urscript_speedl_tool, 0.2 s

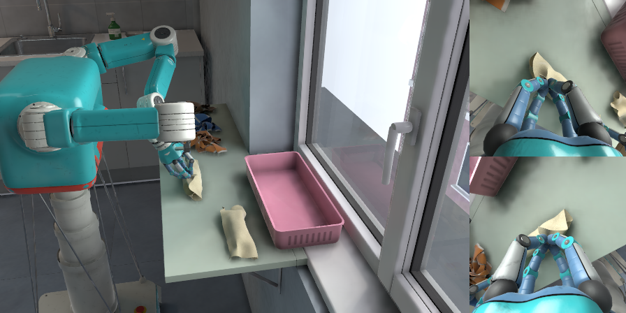R -158 692 1193, 48 87 9, -86 49 -15, 7, tips 0 -9 123, 7 0 124, 0 11 123, -5 0 123. L -179 694 1342, 47 88 8, 87 -48 15, 0, tips 0 7 124, 5 0 121, 0 -6 124, -10 0 124. Base. Camera 768, 0 47 88, 100 1 0

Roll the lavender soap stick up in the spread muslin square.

speedl(in_tool([0.004, 0.070, 0.019, 0.25, 0.02, -0.04]), a=5) # right
rq_move(255) # right
set_thumb([0.000, 0.000, 0.000]) # right
set_index([0.000, 0.000, 0.000]) # right
set_middle([0.000, 0.000, 0.000]) # right
set_ring([0.000, 0.000, 0.000]) # right
speedl(in_tool([0.004, -0.069, 0.018, -0.23, 0.00, 0.01]), a=5) # left
rq_move(255) # left
set_thumb([0.000, 0.000, 0.000]) # left
set_index([0.000, 0.000, 0.000]) # left
set_middle([0.000, 0.000, 0.000]) # left
set_ring([0.000, 0.000, 0.000]) # left
set_base([0.000, 0.000, 0.00])
